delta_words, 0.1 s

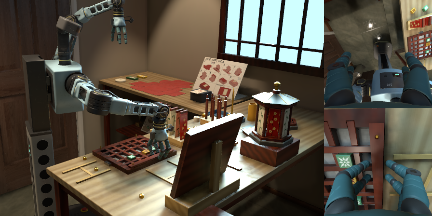R -4 731 1564, -1 100 0, 69 1 -73, 33, tips 18 -25 131, 19 24 131, -19 25 131, -19 -24 131. L -247 262 2107, 0 100 0, 45 0 -90, 112, tips 19 66 131, 19 -66 131, -19 -66 131, -19 66 131. Base. Camera 765, 0 30 95, 100 -2 0

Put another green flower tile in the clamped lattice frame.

R up 8 away 1 close 1t500500500i500500500m500500500r500500500 L right 0 tipaway 0 B500500500
